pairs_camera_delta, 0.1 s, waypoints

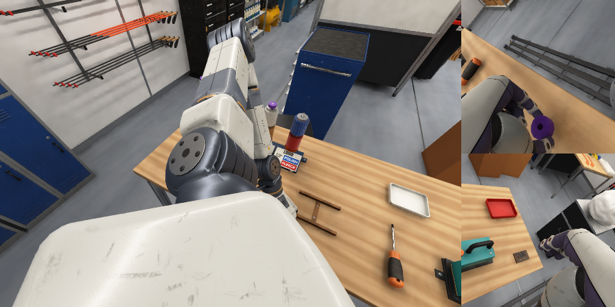R 576 202 82, 0 65 76, 98 -15 13, 96, tips 15 -12 123, 21 106 124, 4 106 125, -13 107 122, -28 104 102. L 148 236 612, 0 65 76, -61 -60 52, 14, tips 16 -26 124, 15 -65 125, 7 -43 69, -10 -41 61, -21 -40 55. Base. Head 79 49. Camera 648, 0 -65 -76

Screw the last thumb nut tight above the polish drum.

R: position x=+0 y=+0 z=+0 | L: position x=+9 y=-29 z=-10 rotation rx=+0.0 ry=+0.5 rz=+0.2 grip=-14 thumb thumb_x=+1 thumb_y=-21 thumb_z=-7 index index_x=+3 index_y=+21 index_z=-7 middle middle_x=+0 middle_y=+0 middle_z=-2 ring ring_x=+0 ring_y=+0 ring_z=-2 little little_x=+0 little_y=+0 little_z=-2 | base forward=+0 left=+0 turn_left=+0.0 | head pan=-0.2 tilt=+0.0
